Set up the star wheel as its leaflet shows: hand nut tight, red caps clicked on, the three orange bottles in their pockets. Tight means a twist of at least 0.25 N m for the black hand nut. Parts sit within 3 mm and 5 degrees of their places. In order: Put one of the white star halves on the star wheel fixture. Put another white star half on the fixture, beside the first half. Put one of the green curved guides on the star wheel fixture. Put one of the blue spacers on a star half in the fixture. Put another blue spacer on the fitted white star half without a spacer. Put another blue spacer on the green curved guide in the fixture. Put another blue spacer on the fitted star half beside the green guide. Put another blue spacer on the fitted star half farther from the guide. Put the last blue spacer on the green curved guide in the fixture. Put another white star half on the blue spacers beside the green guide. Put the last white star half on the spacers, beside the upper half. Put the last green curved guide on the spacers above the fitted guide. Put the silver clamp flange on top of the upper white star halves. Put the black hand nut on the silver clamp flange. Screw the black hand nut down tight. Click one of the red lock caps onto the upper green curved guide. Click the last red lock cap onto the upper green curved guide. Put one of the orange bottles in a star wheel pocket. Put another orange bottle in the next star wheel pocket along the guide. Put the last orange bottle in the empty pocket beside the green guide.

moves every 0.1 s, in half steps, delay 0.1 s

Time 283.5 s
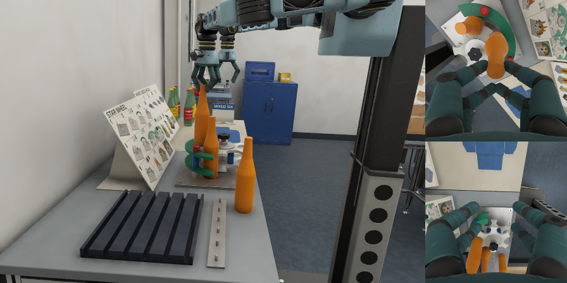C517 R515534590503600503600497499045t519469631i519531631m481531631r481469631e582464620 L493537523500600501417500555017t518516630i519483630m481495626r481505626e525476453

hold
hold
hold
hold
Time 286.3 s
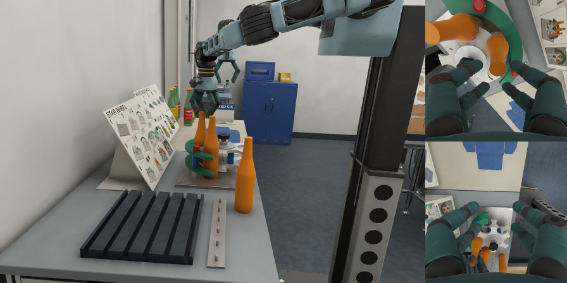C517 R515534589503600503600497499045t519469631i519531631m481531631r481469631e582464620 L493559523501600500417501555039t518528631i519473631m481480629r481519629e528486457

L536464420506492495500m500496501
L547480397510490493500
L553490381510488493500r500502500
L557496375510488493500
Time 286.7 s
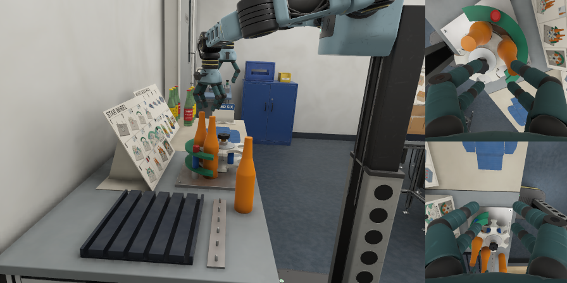C517 R515534590503600503600497499045t519469631i519531631m481531631r481469631e582464620 L497552513502600503415500552038t518527631i519473631m481474631r481526631e525483441

L559500374509488491500e529496357
L559500374509488491500e540492363
L559500376511486491500e553490366
L559502374511486491500e566490371
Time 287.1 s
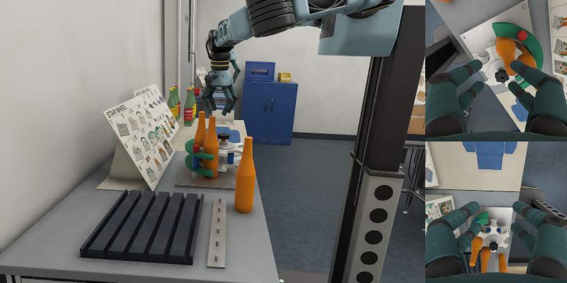C517 R515534589503600503600497499045t519469631i519531631m481531631r481469631e582464620 L506551494504599510411499546038t518527631i519473631m481473631r481527631e529483417

L559504374512488492500e577486376
L559506374510488493500
L559508374510488493500
L558510378510488493500
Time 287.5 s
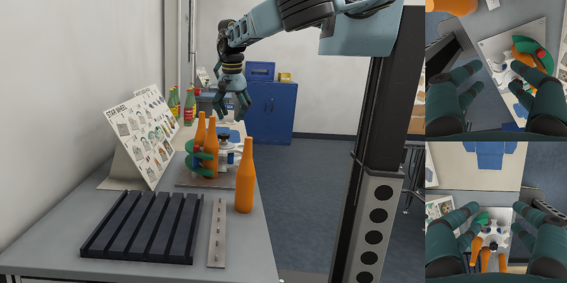C517 R515534589503600503600497499045t519469631i519531631m481531631r481469631e582464620 L515552474506598517408499539038t518527631i519473631m481473631r481527631e541481395

L555508384510488493500
L545506407506490495500
L533504432505492496500
L520502462
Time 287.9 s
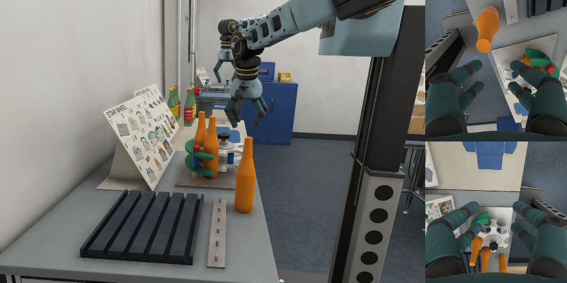C517 R515534589503600503600497499045t519469631i519531631m481531631r481469631e582464620 L524553455508597523406500533038t518527631i519473631m481473631r481527631e559476381

hold
hold
L502500499500500500500
hold
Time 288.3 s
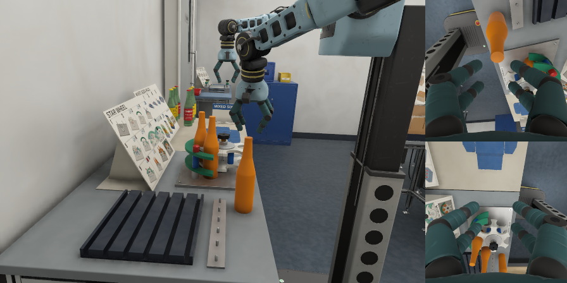C517 R515534589503600503600497499045t519469631i519531631m481531631r481469631e582464620 L527553451508597524405500531038t518527631i519473631m481473631r481527631e563474378

hold
L503510501
L503524503
L503542505
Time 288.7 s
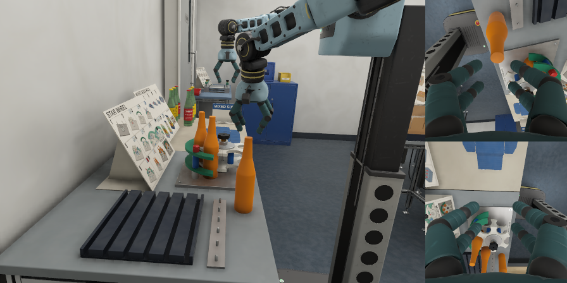C517 R515534589503600503600497499045t519469631i519531631m481531631r481469631e582464620 L527554451508597524405500531038t518527631i519473631m481473631r481527631e563474378

L502552504t500495500i500505500m500505500r500495500
L502550504t500489500i500511500m500511500r500489500
L503540501t500489500i500511500m500511500r500489500
L503524501t500498500i500503500m500503500r500497500
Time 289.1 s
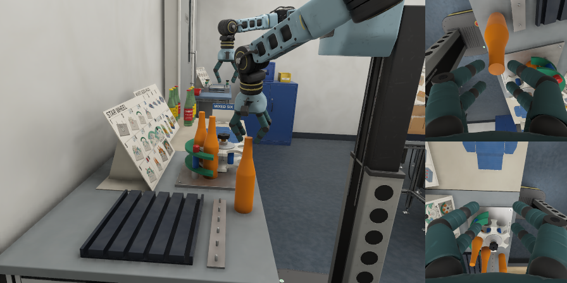C517 R515534589503600503600497499045t519469631i519531631m481531631r481469631e582464620 L526562452508597524405500531026t518521631i519479631m481479631r481522631e561477380

Lt500491497i500515495m500515495r500485495
Lt500482491i500528485m500527486r500473486
Lt500474487i500537478m500535478r500465478
L502500499m500525483r500475483
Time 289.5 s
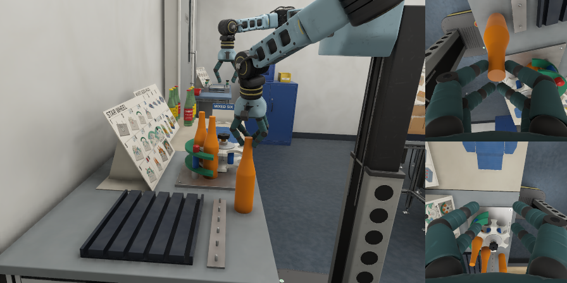C517 R515534589503600503600497499045t519469631i519531631m481531631r481469631e582464620 L527564452508597524405500531018t518518630i519483630m481495626r481506626e560478380

Lt500474488i500537478m500523485r500477485
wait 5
L501500502
hold
hold
L502500499
hold
hold
L503488503
L503474507
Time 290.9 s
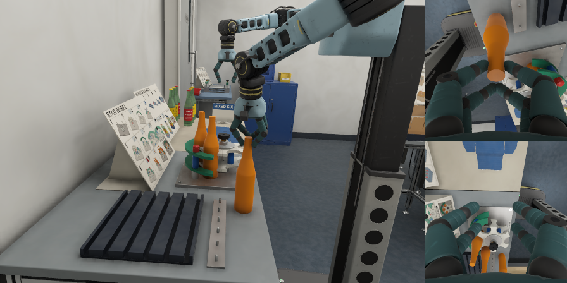C517 R515534589503600503600497499045t519469631i519531631m481531631r481469631e582464620 L526564452508597524405500531017t518517630i519483630m481495626r481505626e560478380

L504446522
L506424541t500476488i500538476
L509406562
L509398577e454486525
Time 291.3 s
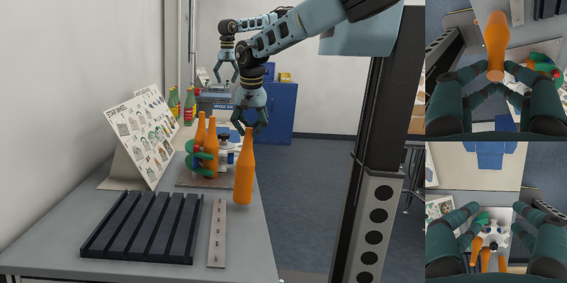C517 R515534589503600503600497499045t519469631i519531631m481531631r481469631e582464620 L527556456508597525405500531017t518516630i519483631m481495626r481505626e560477380

L510396588e444490532
L509396591e436490543
L511396592e431490552
L511396592e428488560
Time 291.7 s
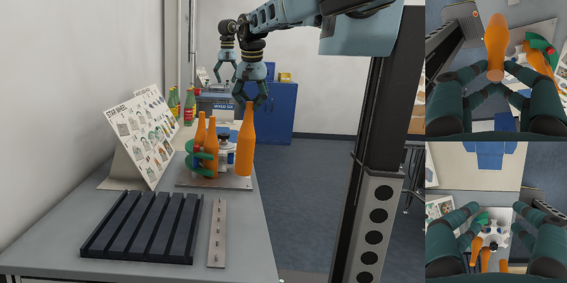C517 R515534589503600503600497499045t519469631i519531631m481531631r481469631e582464620 L527539470508597524405500531017t518516630i519483631m481495626r481505626e552476385

L511398592502502499500e427482567
L510402592e428480577
L503416598e428480584
L496432605e430482596
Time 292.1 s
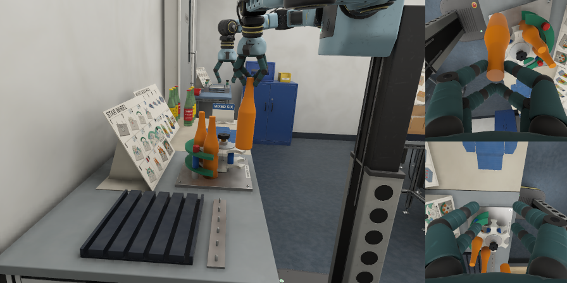C517 R515534589503600503600497499045t519469631i519531631m481531631r481469631e582464620 L528523485508597524405500532017t518516630i519483631m481495626r481505626e540473395

L487458616e433488612
L478476625e441492620
L474490629
L470496631
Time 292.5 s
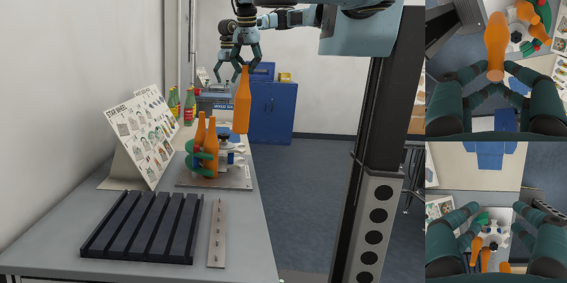C517 R515534589503600503600497499045t519469631i519531631m481531631r481469631e582464620 L525517504509597524405501532017t518516630i519483631m481495626r481505626e529471412

L470498631
L469498629
L467504623
L461512611
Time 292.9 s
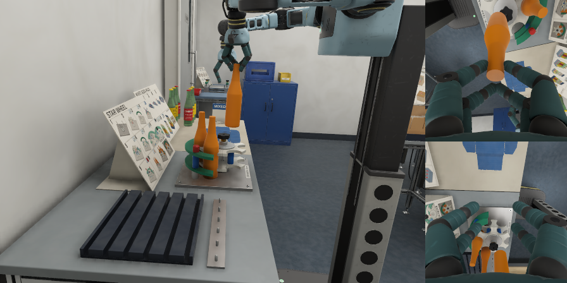C517 R515534590503600503600497499045t519469631i519531631m481531631r481469631e582464620 L520516526509597524405501532017t518516630i519483631m481495626r481505626e523471434

L449534585
L436556556
L432574529e511524548
L434580510
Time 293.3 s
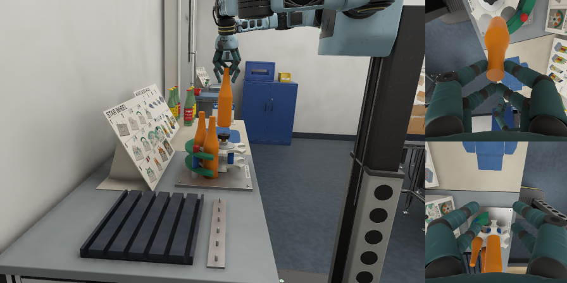C517 R515534590503600503600497499045t519469631i519531631m481531631r481469631e582464620 L511523541510597524405502532017t518516630i519483631m481495626r481505626e524472451

L450566501
L470546496
L487526495
hold
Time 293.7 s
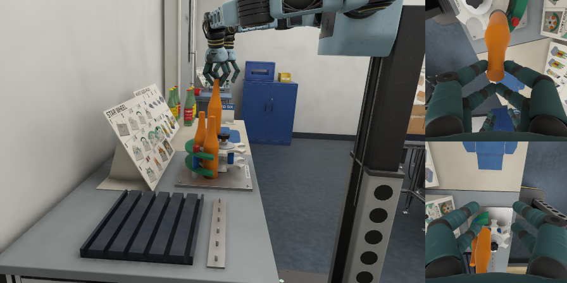C517 R515534589503600503600497499045t519469631i519531631m481531631r481469631e582464620 L504533542509596525405501532017t518516630i519483631m481495626r481505626e525476456

hold
L500498496501498502500
hold
hold
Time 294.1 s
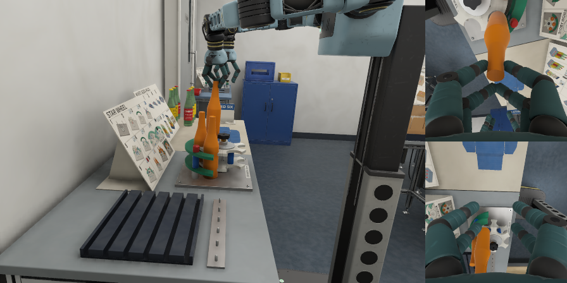C517 R515534589503600503600497499045t519469631i519531631m481531631r481469631e582464620 L503534542508596525405500532017t518516630i519483631m481495626r481505626e526477456

hold
L505496496
hold
L506496495
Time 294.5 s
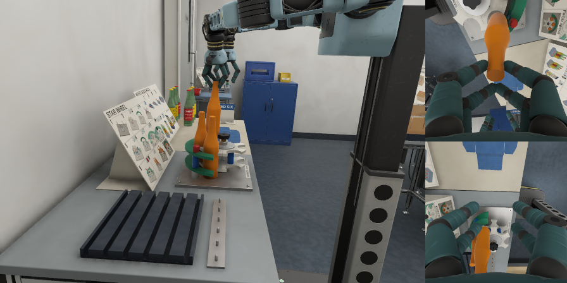C517 R515534590503600503600497499045t519469631i519531631m481531631r481469631e582464620 L503534542508596525405500531017t518516630i519483631m481495626r481505626e526477456

L508498494
L508498494
L508498494
L506498495
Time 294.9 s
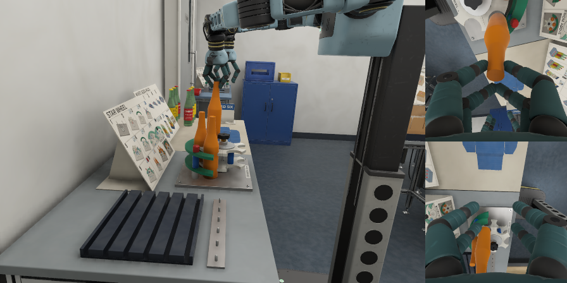C517 R515534589503600503600497499045t519469631i519531631m481531631r481469631e582464620 L504534541508596525405500531017t518516630i519483631m481495626r481505626e525477455

L505502496
L503510497
L503516497t500476489i500539475
L503520497
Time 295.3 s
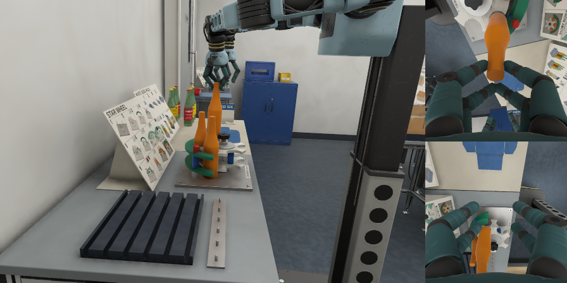C517 R515534589503600503600497499045t519469631i519531631m481531631r481469631e582464620 L504536541508596525405500531017t518516630i519483631m481495626r481505626e525478455

L503520497
L503514497
hold
hold
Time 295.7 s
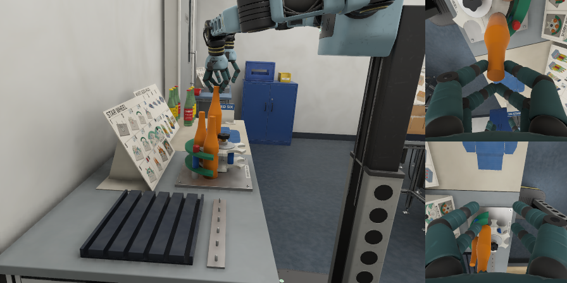C517 R515534589503600503600497499045t519469631i519531631m481531631r481469631e582464620 L504539541508596525405500531017t518517630i519483631m481495626r481505626e526479455

Lt500477489i500538476
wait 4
L504494494
hold
hold
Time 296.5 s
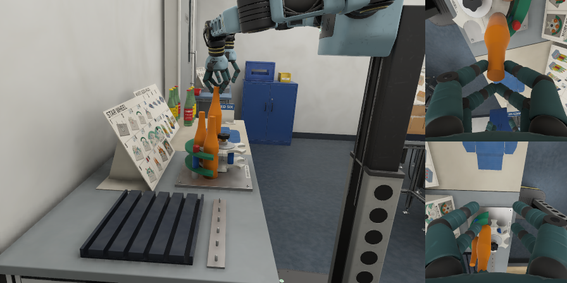C517 R515534590503600503600497499045t519469631i519531631m481531631r481469631e582464620 L504539541508596525405500531017t518517630i519483631m481495626r481505626e526480455

hold
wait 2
L501512497499500498500
L498528496
L495548498498500496500
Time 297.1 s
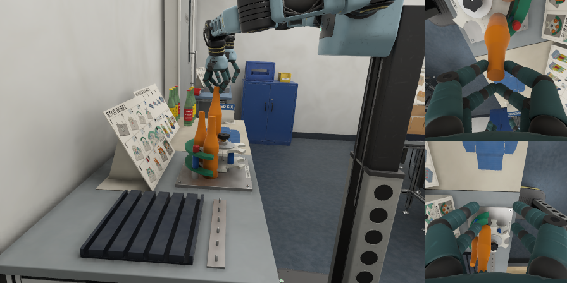C517 R515534589503600503600497499045t519469631i519531631m481531631r481469631e582464620 L504539541508596525405500531017t518517630i519483631m481495626r481505626e526480455

L495560498498500496500
L497562497
L498558496
L500558496500500500500
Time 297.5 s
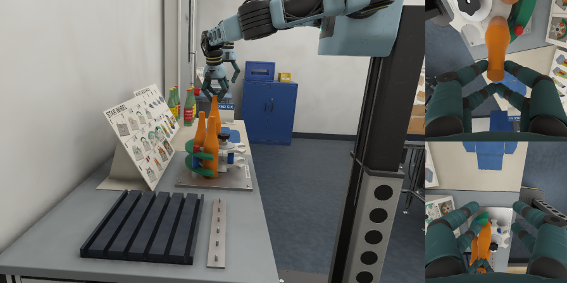C517 R515534590503600503600497499045t519469631i519531631m481531631r481469631e582464620 L503549541511596524405503532017t518517630i519483631m481495626r481505626e528484458

L502560495
L503550497
L503536497
hold
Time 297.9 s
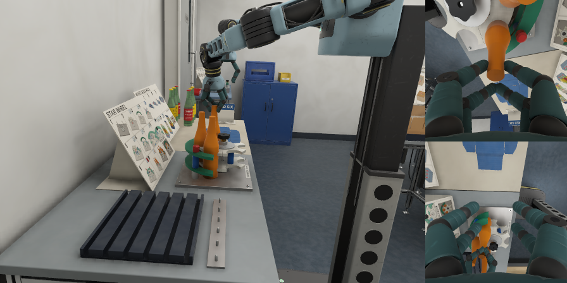C517 R515534589503600503600497499045t519469631i519531631m481531631r481469631e582464620 L503559541511596524405503532017t518517630i519483631m481495626r481505626e530489460

hold
hold
hold
L503502497t500488496i500521491m500512494r500488494
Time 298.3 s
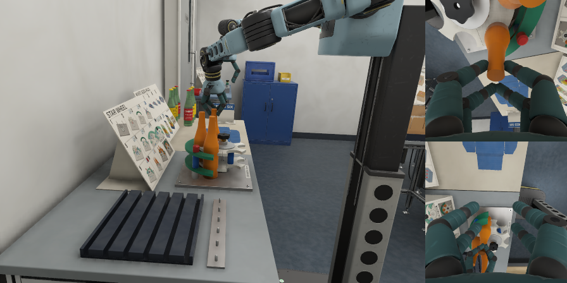C517 R515534589503600503600497499045t519469631i519531631m481531631r481469631e582464620 L503561541511596524405503532017t518517630i519483631m481495626r481505626e531490461

L503504497t500499500i500499500m500499500r500500501
L503502497t500502500i500498500m500498500r500502500
L503498497t500504500i500496500m500496500r500504500
L503486497502500499500t500509500i500492500m500488502r500512502e495490498
L505470496t500511500i500491500m500485503r500515503
L509446487t500507500i500494500m500485503r500515503
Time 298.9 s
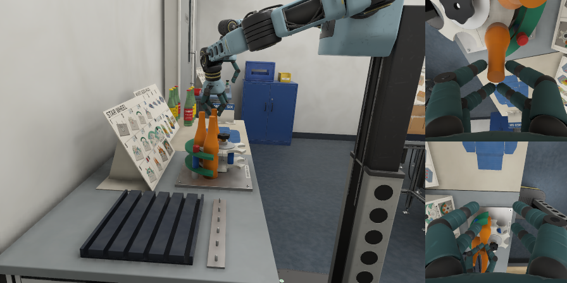C517 R515534589503600503600497499045t519469631i519531631m481531631r481469631e582464620 L503561541511596524405503532027t518521630i519479631m481490627r481510627e531490461

L518428476t500502501m500489503r500511503
L533426456m500493502r500507502
L543432440
L544450438
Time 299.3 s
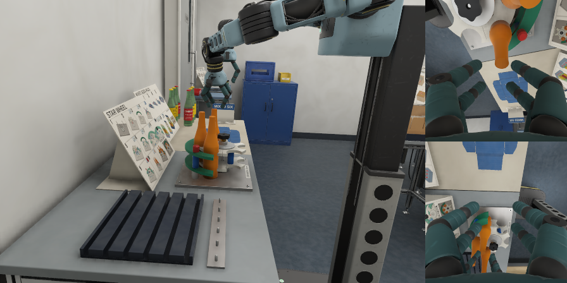C517 R515534590503600503600497499045t519469631i519531631m481531631r481469631e582464620 L505551538510596525405502531039t518528631i519473631m481476630r481525631e527486454

L536466448
L522482468m500499500r500501500
hold
hold
